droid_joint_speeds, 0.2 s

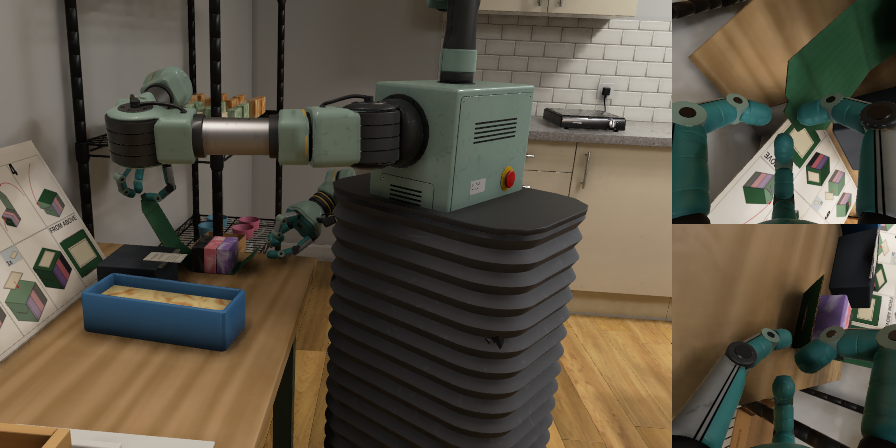R joints 37 18 -63 119 72 -65 52, 355 153 808, 5 86 -52, 70 33 63, 9, tips 0 0 146, 16 9 108, -17 9 109. L joints 86 54 -77 102 114 -122 125, 548 357 926, 24 19 -95, -75 -59 -31, 26, tips 0 21 132, 18 -10 132, -18 -10 132. Torso joints 288. Base. Camera -595 983 1258, 65 -70 -29, -73 -69 4

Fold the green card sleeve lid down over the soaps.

[0.00, 0.00, 0.00, 0.00, 0.00, 0.00, 0.00, 0.93, 0.000, 0.000, 0.000, 0.000, 0.000, 0.000, 0.000, 0.000, 0.000, -0.05, 0.00, -0.01, 0.03, -0.11, 0.03, 0.00, 0.87, 0.000, -0.017, 0.002, -0.014, 0.006, 0.002, 0.011, 0.007, 0.005, 0.000, 0.000, 0.000, 0.00]
